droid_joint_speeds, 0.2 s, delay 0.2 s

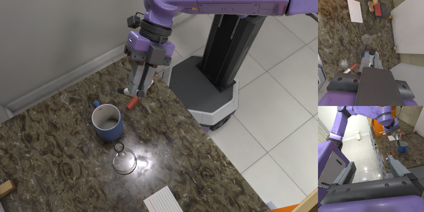R joints 134 78 79 128 138 64 -55, 353 -100 346, 5 91 -42, 100 -6 -2, 94. L joints 141 40 48 106 58 86 -73, 595 255 214, 58 33 -75, 81 -37 46, 15. Torso joints 751. Camera 745 528 754, -27 -35 -90, -82 58 3

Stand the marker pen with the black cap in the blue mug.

[0.00, 0.00, 0.00, 0.00, 0.00, 0.00, 0.00, 0.00, -0.03, -0.19, -0.05, -0.13, -0.10, -0.20, -0.44, 1.00, 0.000]
